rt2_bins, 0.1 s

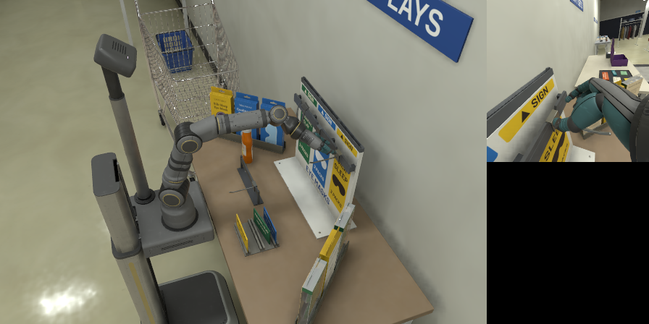R 604 -161 400, 81 -1 -59, -1 -100 0, 24, tips 13 15 104, 13 65 105, 5 36 62. Base. Camera 10 -1111 1344, 21 70 -68, 95 -30 -3

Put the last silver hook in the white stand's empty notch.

0 128 128 128 128 128 128 170 128 128 128 128 128 128 128 128 128 128 128 128
